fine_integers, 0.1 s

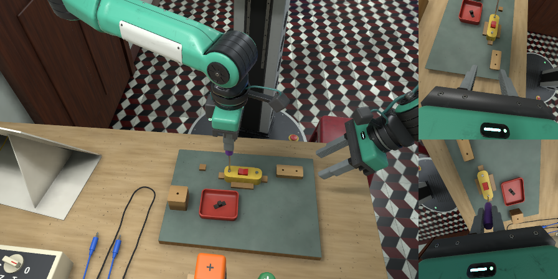R 561 92 156, 0 0 -100, 99 12 0, 16. L 517 291 101, 15 -65 -75, -98 -22 0, 46. Camera 993 222 700, -59 -24 -77, -33 94 -4
56100,9166,15603,-20863,-23460,47,1595,51693,29069,10108,20152,-16180,7686,4646

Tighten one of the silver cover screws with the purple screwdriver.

56051,9423,16401,-20448,-23820,70,28,51689,29072,10102,20155,-16179,7684,4646
